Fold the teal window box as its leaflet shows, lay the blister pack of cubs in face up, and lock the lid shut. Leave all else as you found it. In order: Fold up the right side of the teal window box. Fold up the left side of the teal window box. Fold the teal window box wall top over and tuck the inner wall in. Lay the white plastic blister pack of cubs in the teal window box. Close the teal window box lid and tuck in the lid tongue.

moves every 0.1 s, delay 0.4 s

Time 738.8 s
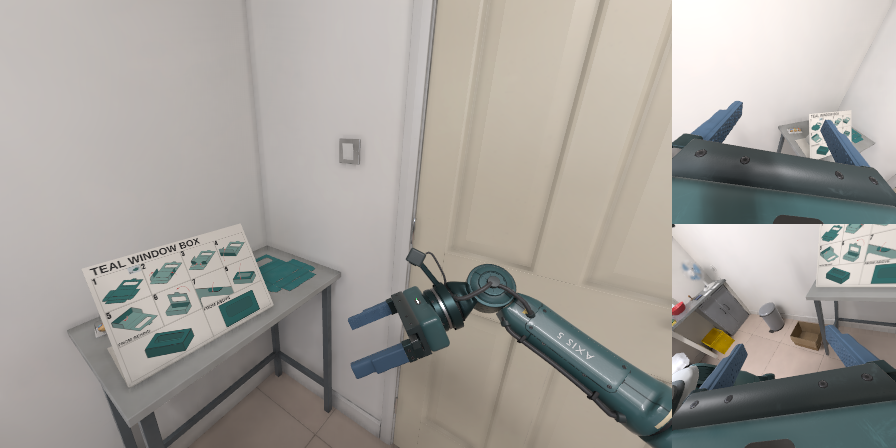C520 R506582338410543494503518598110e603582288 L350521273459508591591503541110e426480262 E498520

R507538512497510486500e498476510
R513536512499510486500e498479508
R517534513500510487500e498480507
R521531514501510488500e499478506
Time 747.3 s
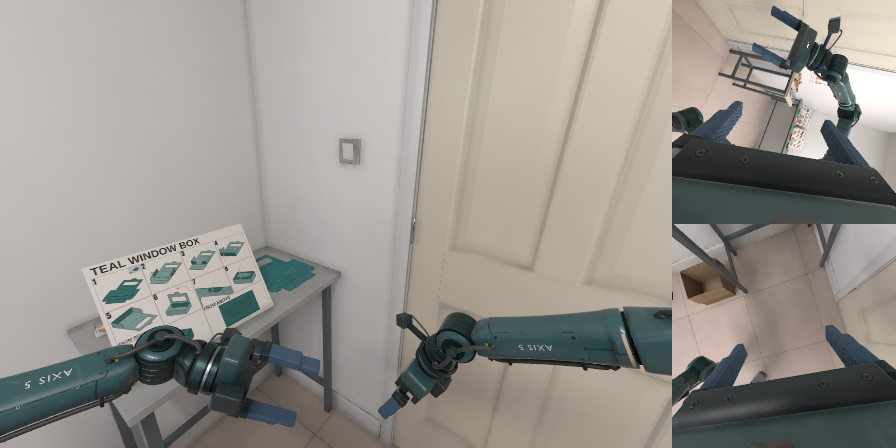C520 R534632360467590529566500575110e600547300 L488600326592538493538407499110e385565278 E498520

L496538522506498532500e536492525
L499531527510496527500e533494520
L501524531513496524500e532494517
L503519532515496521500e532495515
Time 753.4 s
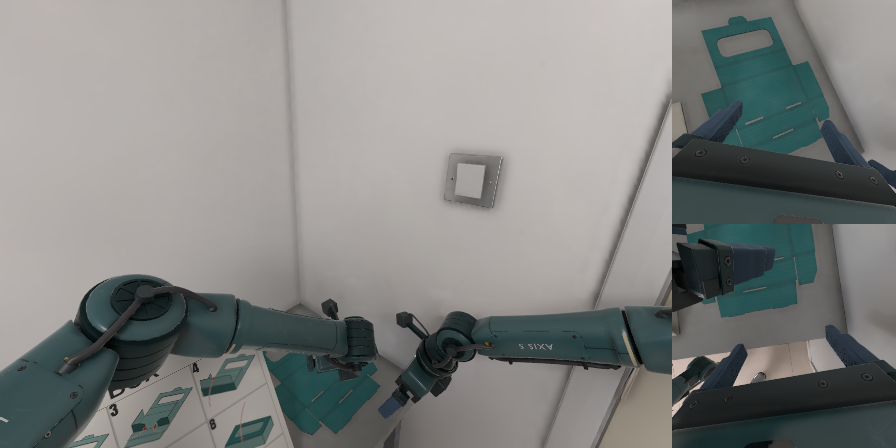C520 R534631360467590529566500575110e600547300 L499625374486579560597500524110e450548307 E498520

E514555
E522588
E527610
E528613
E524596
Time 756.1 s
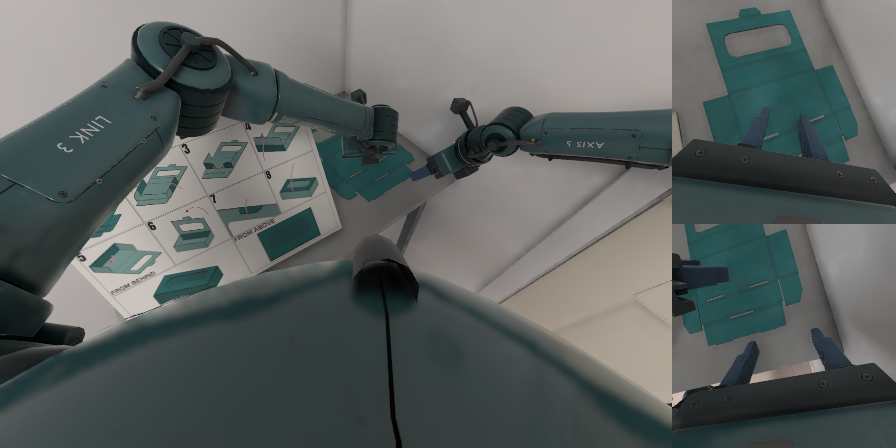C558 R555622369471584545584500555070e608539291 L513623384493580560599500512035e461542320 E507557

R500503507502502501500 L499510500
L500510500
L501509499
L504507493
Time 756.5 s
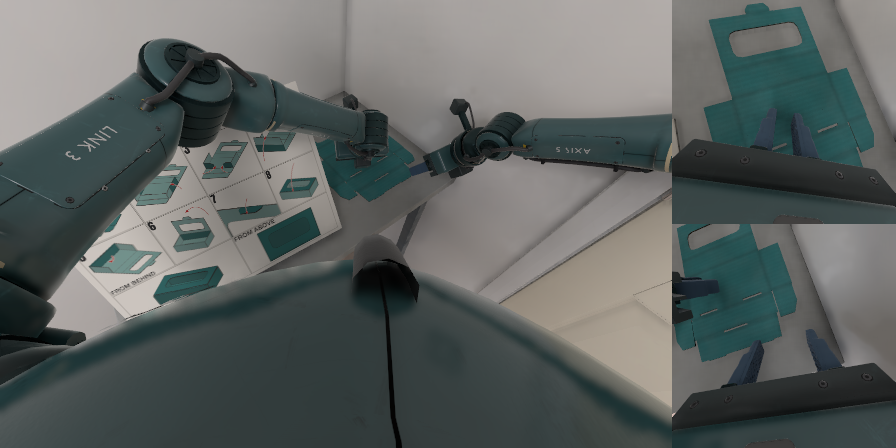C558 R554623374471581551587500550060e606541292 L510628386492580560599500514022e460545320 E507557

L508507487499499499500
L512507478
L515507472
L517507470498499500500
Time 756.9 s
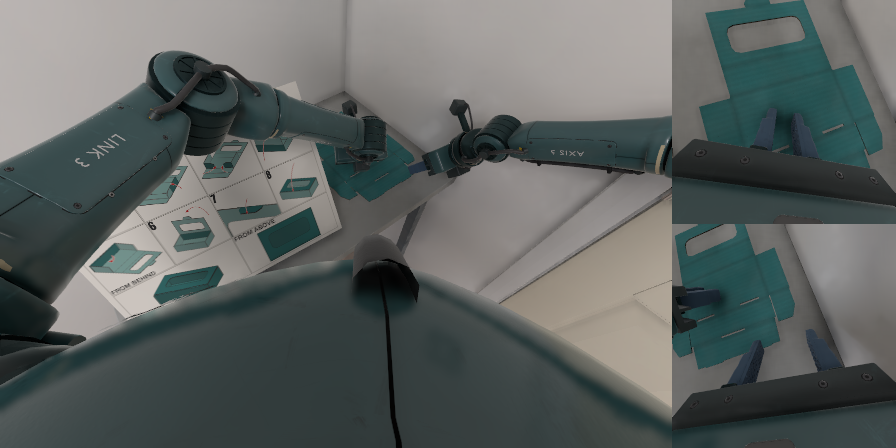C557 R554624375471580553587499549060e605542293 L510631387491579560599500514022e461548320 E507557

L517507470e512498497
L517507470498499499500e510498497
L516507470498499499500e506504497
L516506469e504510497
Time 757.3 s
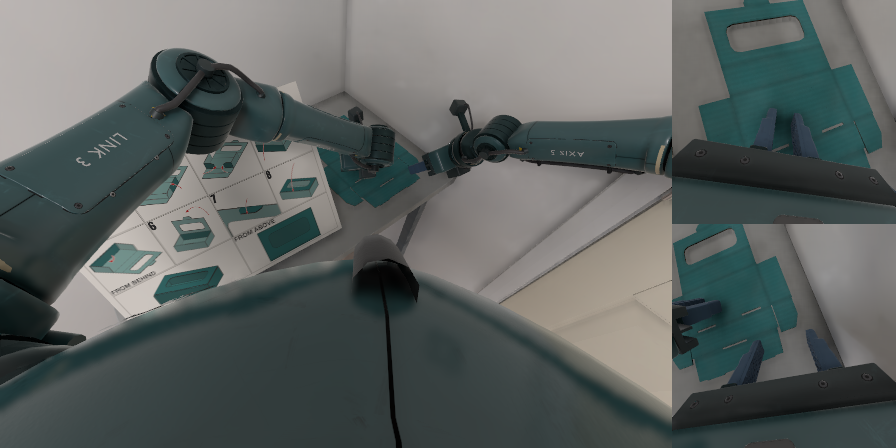C557 R554624375471580553587499549060e605542293 L513631381491579561599500515022e462547319 E507557

L516506471e506510497
L517506471498499499500
L517506471
L516506470498499499500
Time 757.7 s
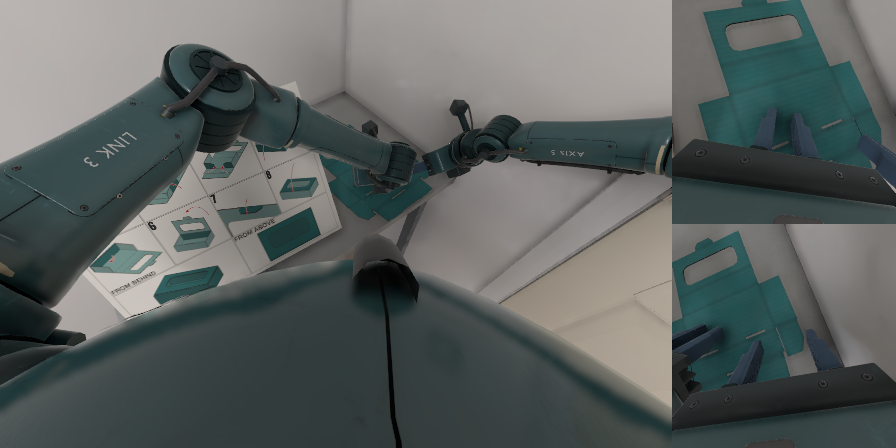C557 R554624375471580553587499549060e605542293 L520631370490578561599500516022e466546318 E507557

L515506471
L513506476497499499500
L510506481e506509496
Le500511498
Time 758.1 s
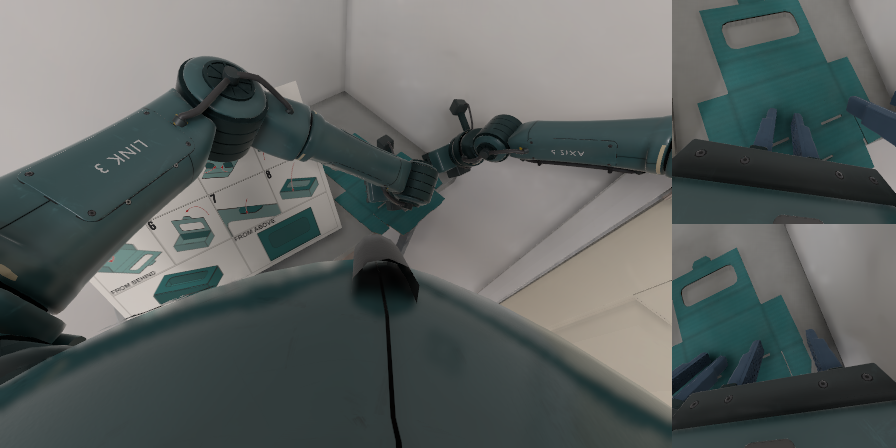C557 R554624375471580553587499549060e605542293 L526631359489579561598500518022e470548317 E507557

L502506496
hold
hold
hold
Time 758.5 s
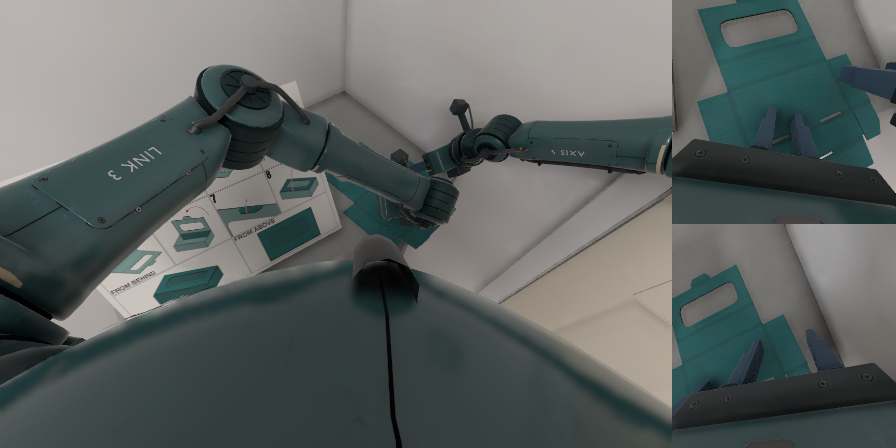C557 R554624375471580553587499549060e605542293 L531631351488579561598500519022e474549315 E507557

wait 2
L501506497499502500500
R501502500 L502506495499505500500
R501503500500501501500 L503506493498506499500
R500503500 L503506492498506499500
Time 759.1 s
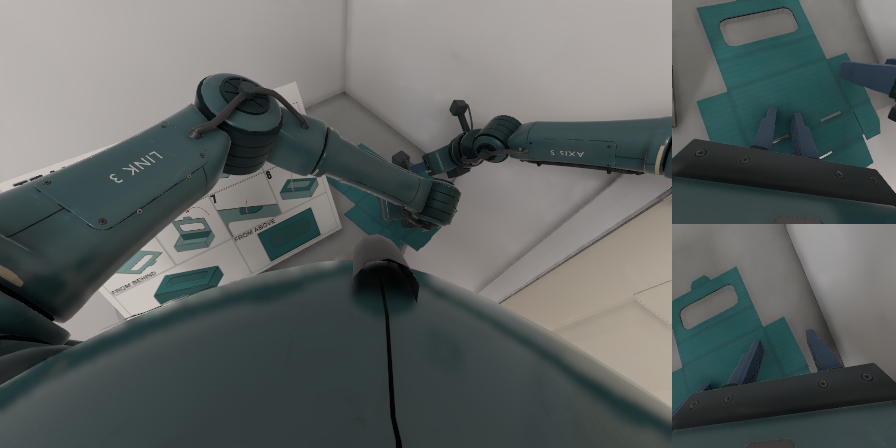C557 R554624375471580553587499549060e605542293 L532631350488579560598500519022e473551315 E507557

R500502500
R500502500 L502506494498503500500
R500502500 L502505495
R500502500 L500502496
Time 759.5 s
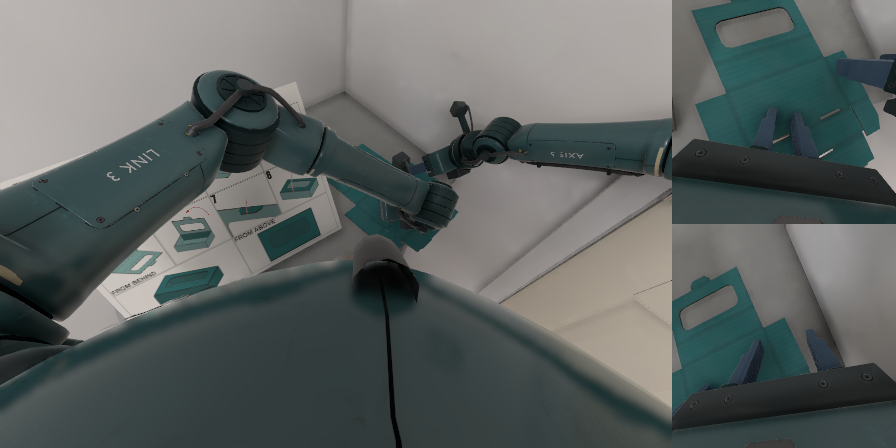C557 R555625375471580553588500548060e605543293 L532631349492579561599500514022e472550316 E507557

R500503500 L496495496498504500500
L490489498499507500500
R500503500 L484491500500511499500
R500504500 L481499499500513499500
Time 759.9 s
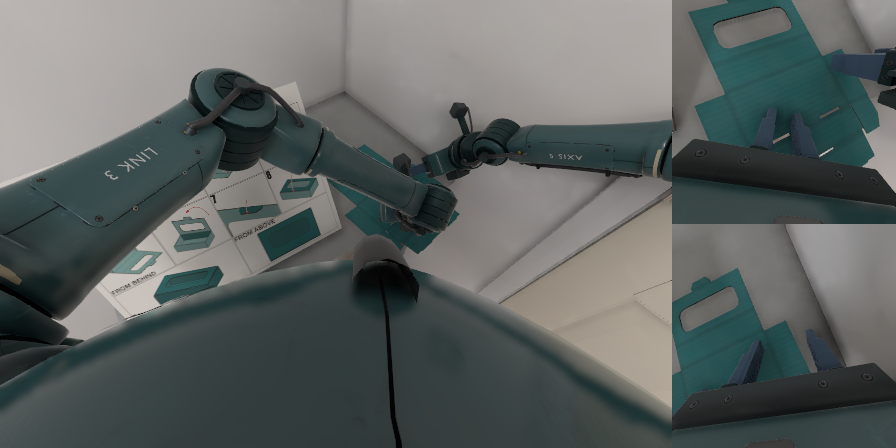C557 R554626375471580553588500548060e605543293 L533631348494579561599500510022e472550316 E507557

R500508500 L483505498500512500500
R500511500 L487507499500509500500
R500512500 L493509499500505500500
R500511500 L497510500
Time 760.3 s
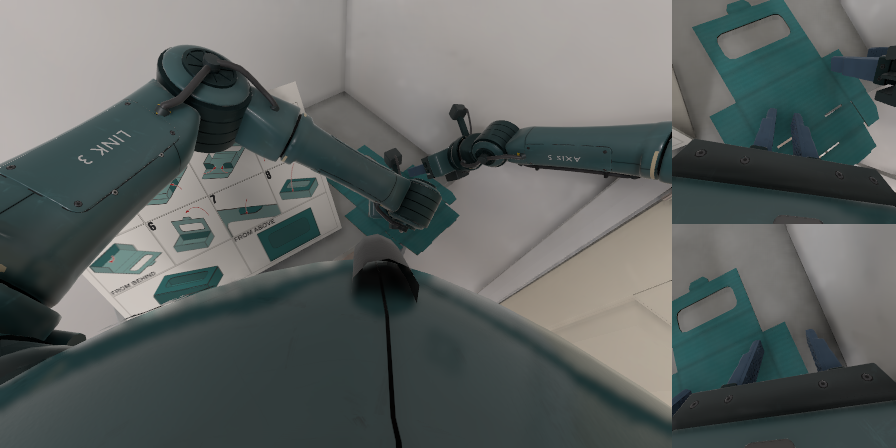C558 R555627375471580553588500548060e605543293 L528628347502580560600499498022e465546319 E507557

R500508499
R500508499499500499500
hold
hold
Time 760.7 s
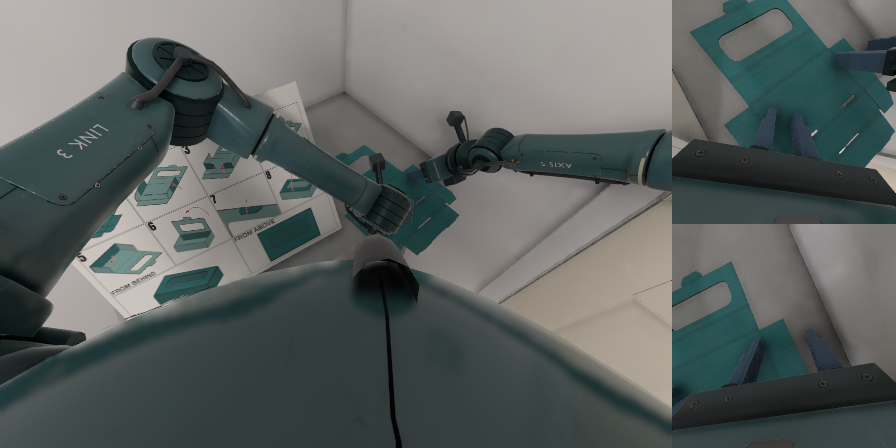C557 R555630375471579553588500548060e604546293 L523631347508580560599500487022e457545321 E507557

hold
R496507495497498501500e497499503 L500507500
R492505491495495503500e499497501 L500509500
R490505489e499496501
R490505490e499497501 L500510501
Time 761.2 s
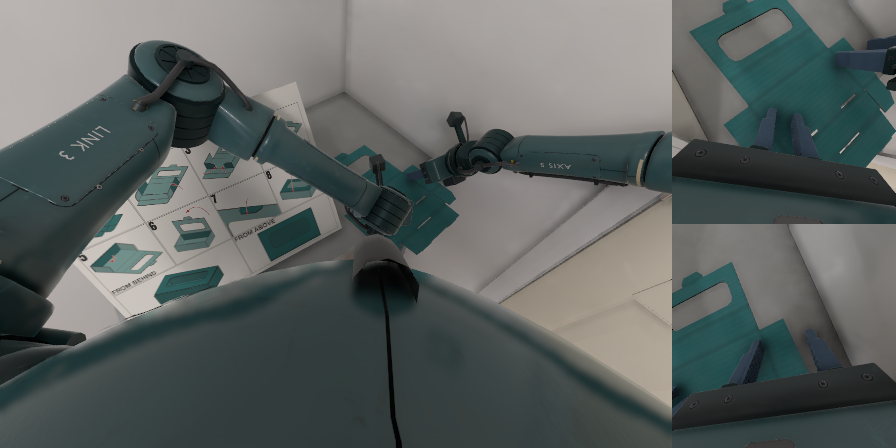C557 R555630376470579554588501548060e604547294 L523631347508579560599500487022e457545321 E507557

R492505493e498499502
hold
R496502497 L500510500498500500500
R496500497
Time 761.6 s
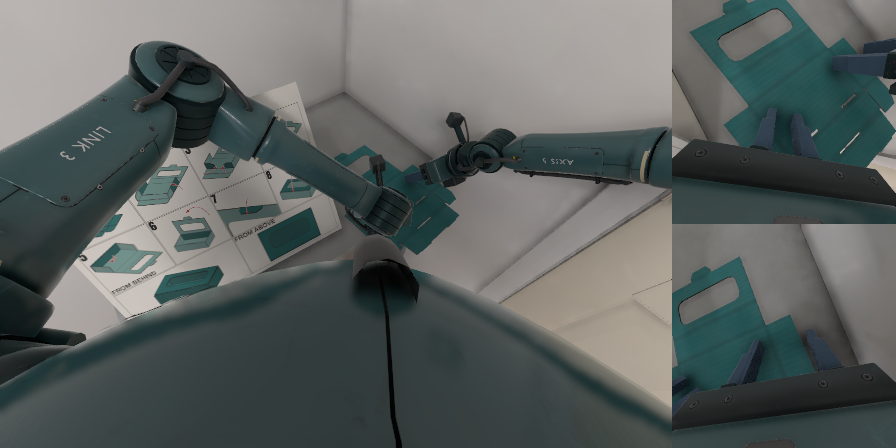C557 R553630373467580550586504551061e604545294 L523631347508579561599500487022e457546321 E507557

R496497497
R496493497
R495492496
R494492496
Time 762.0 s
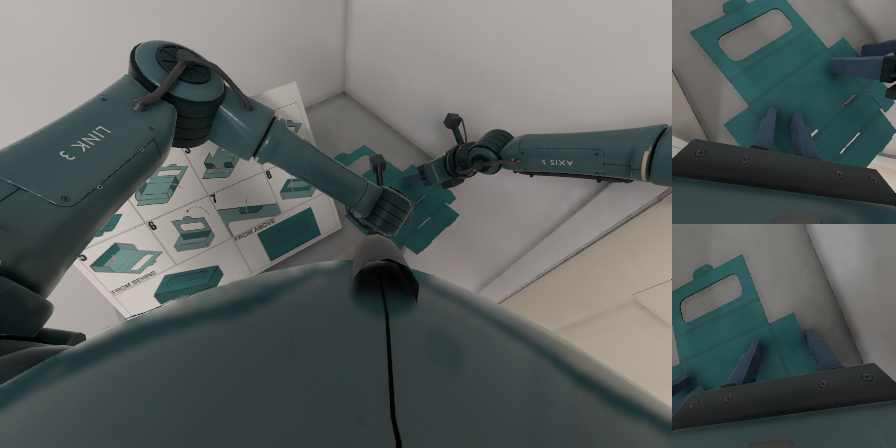C557 R552630373467580550586503551061e603544294 L523631347508579561599500487022e458545321 E507557

R493493495
R492493493
R491494492
R490495491499499501489
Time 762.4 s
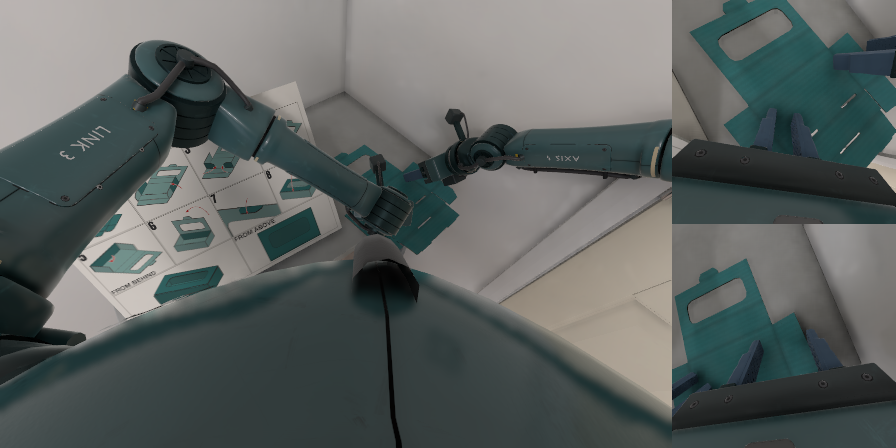C557 R551627372467580550586504551061e604542294 L523631347508579561599500487022e458545321 E507557

R490499491
R490503491498500501480
R492506492e499501501
R493508493499500501484e498500501
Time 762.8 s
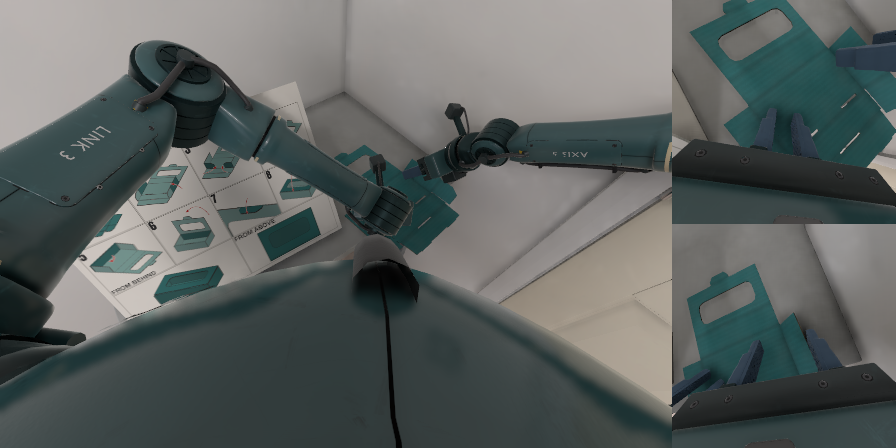C557 R549623370467580550586503551061e605539293 L523631347508579561599500487022e458545321 E507557

R494509494e498502501
R495509495e499506500
R495509495
R498506497500500500500
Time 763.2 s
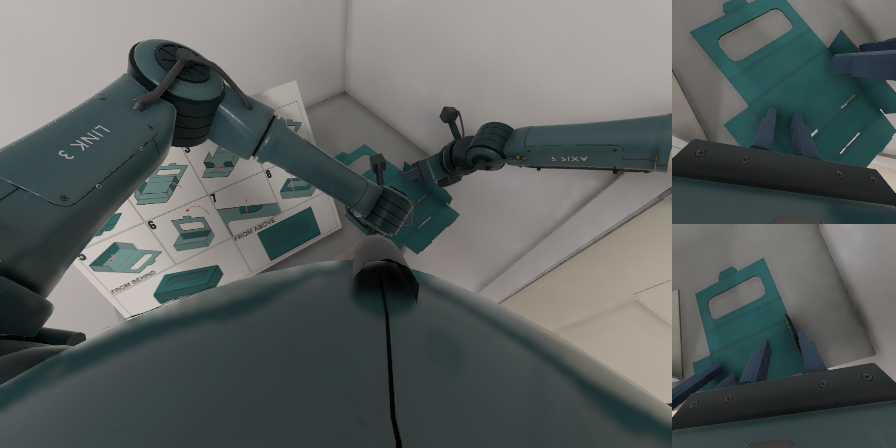C557 R546623367466580549586505551034e606538293 L523630347508579561599500487022e458545321 E507557

R506501500
R516496503498500500500
R528498500496500498503e510490493
R535504493493501496504e513494490
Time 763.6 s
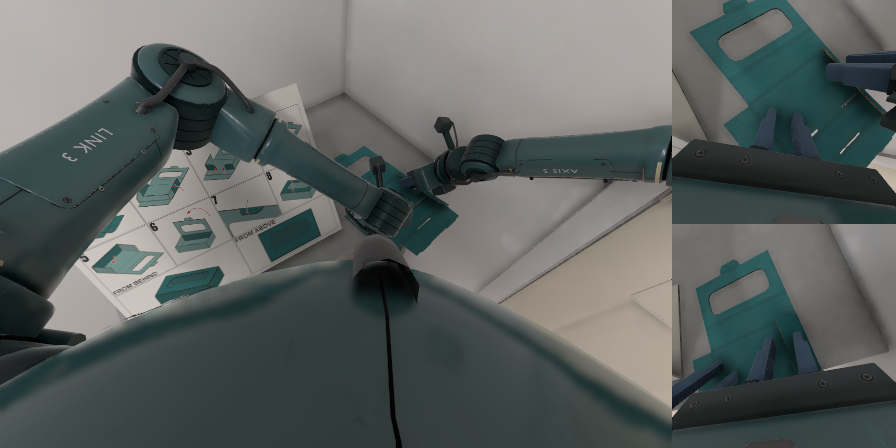C557 R544627365466580550586505551026e605542293 L523632347508579561599500487022e458546321 E507557

R535507481491501495500e518500484
R531505475490501495500e518500483
R524505475489501494500
R515504481489501494500
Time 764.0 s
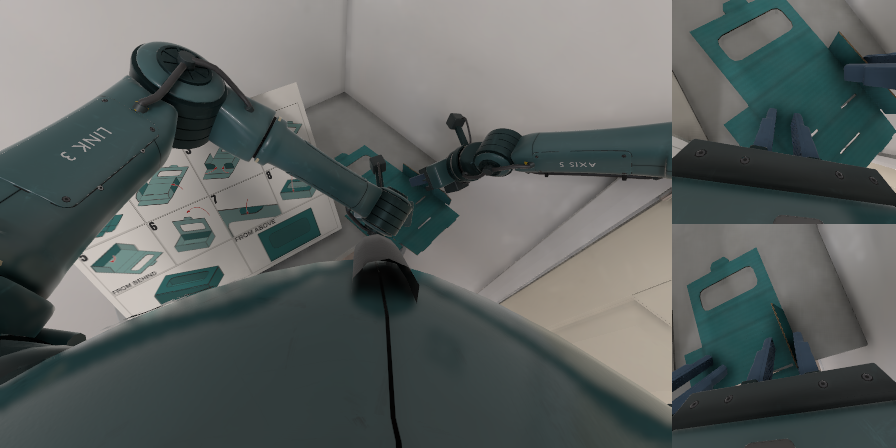C557 R552625364468582547586504551030e608538292 L523631347508579561599500487022e458545321 E507557

R505503485489501494500
R498503486489501494500
R490501487489501494500
R484501490490501495494
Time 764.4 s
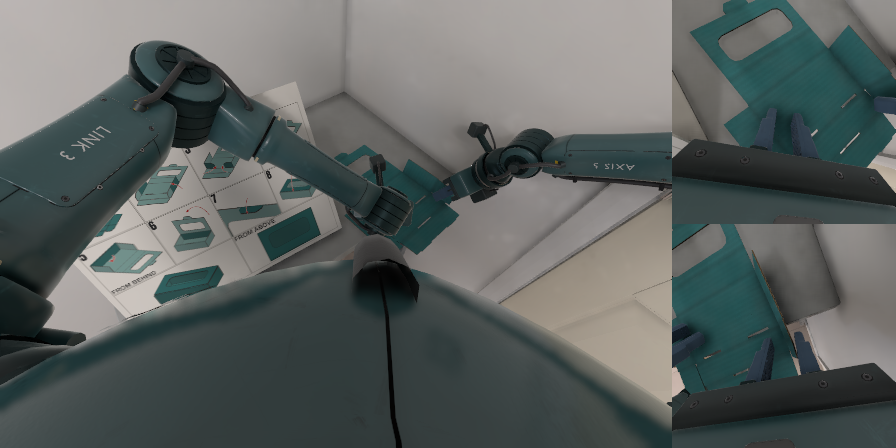C557 R564627354476590535587505549030e614538286 L523631347508579561599500487022e457546321 E507557

R480501495493501496500
R478501500496501498482
R480501506
R483502509499500500485
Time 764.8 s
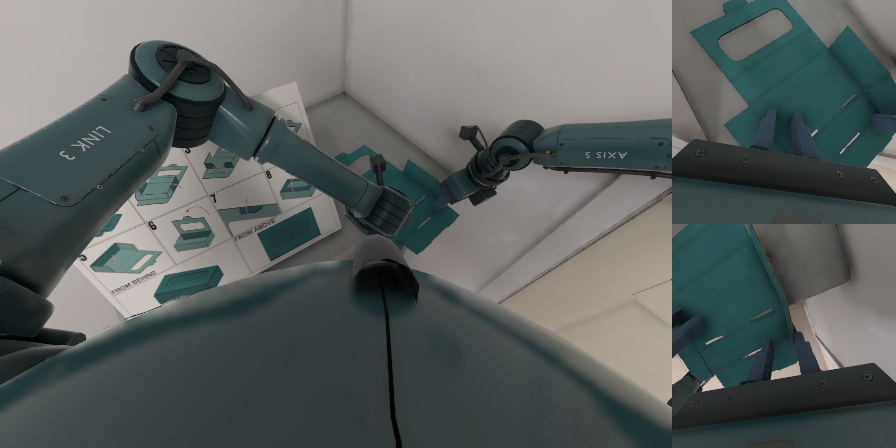C557 R562628348484597521588505546030e612535288 L523631347508579561599500487022e458545321 E507557

R485501510
R487501509 L500510500
R487499504
R486498500499501500507
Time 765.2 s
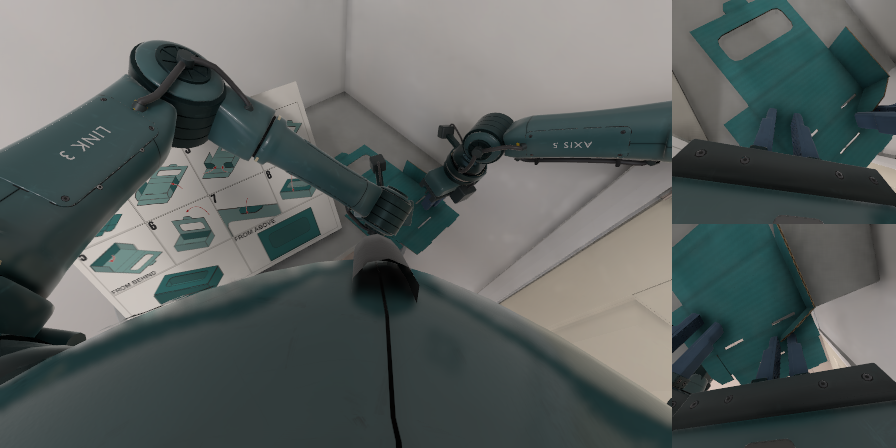C557 R553628349487598516589505545008e605535294 L523631347508579561599500487022e458545321 E507557

R489497502498508500500
R495499507495517500509
R498499511493526500500e485498509
R498500513491531500505
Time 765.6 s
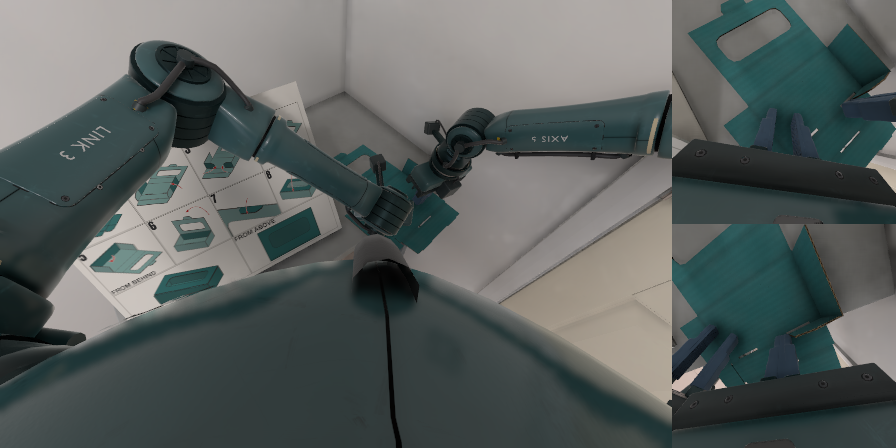C557 R547628350487598515589505545000e600536297 L523631347508579561599500487022e458546321 E507557

R497499514490533500500
R497499514490534501505
R498499514490534500500
R498499514490534500505
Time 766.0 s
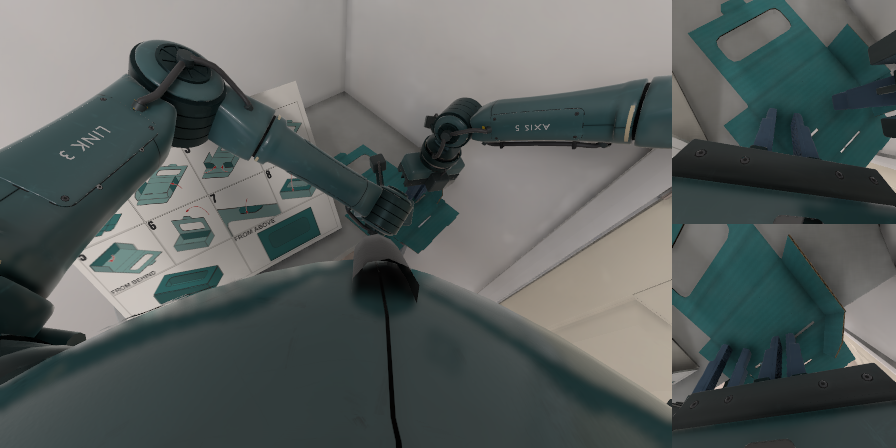C557 R545626353491599511598507518012e595535300 L523631347508579561599500487022e458545321 E507557

R497500514490534500500
R497499514491533500503
R498500511493527500500
R499500508495519500500
